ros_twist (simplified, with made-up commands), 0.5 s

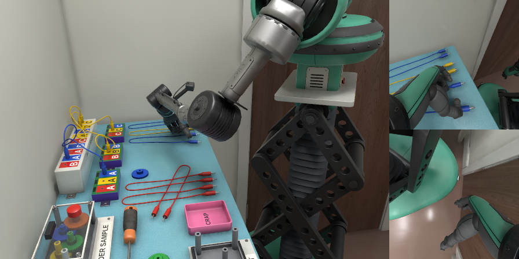R -21 -270 450, -68 -6 -73, 73 -6 -68, 96, tips 15 -12 123, 21 106 124, 4 106 125, -13 107 122, -28 104 102. L 379 20 808, -46 -12 -88, -55 82 17, 30, tips 16 -15 108, 16 -78 108, 6 -43 75, -10 -40 66, -21 -39 60. Base. Camera -103 953 1319, 40 -81 -42, -90 -43 -3

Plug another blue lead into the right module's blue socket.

right_twist: {linear: {x: 0.000, y: 0.000, z: 0.000}, angular: {x: 0.00, y: 0.00, z: 0.00}}
right_gripper: {position: 0.096}
right_thumb: {thumb_x: 0.000, thumb_y: 0.000, thumb_z: 0.000}
right_index: {index_x: 0.000, index_y: 0.000, index_z: 0.000}
right_middle: {middle_x: 0.000, middle_y: 0.000, middle_z: 0.000}
right_ring: {ring_x: 0.000, ring_y: 0.000, ring_z: 0.000}
right_little: {little_x: 0.000, little_y: 0.000, little_z: 0.000}
left_twist: {linear: {x: 0.008, y: -0.016, z: -0.015}, angular: {x: -0.18, y: -0.11, z: 0.01}}
left_gripper: {position: 0.018}
left_thumb: {thumb_x: 0.001, thumb_y: -0.012, thumb_z: 0.000}
left_index: {index_x: 0.001, index_y: 0.016, index_z: 0.001}
left_middle: {middle_x: 0.000, middle_y: 0.000, middle_z: 0.000}
left_ring: {ring_x: 0.000, ring_y: 0.000, ring_z: 0.000}
left_little: {little_x: 0.000, little_y: 0.000, little_z: 0.000}
cmd_vel: {linear: {x: 0.000, y: 0.000}, angular: {z: 0.000}}
